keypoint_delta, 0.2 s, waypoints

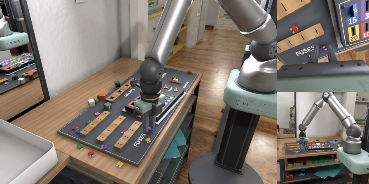R 39 490 609, -1 100 0, 72 1 69, 23. Base. Camera 521, 0 49 87, 100 0 0

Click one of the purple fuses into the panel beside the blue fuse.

R499508500504500504499500496 B500500500
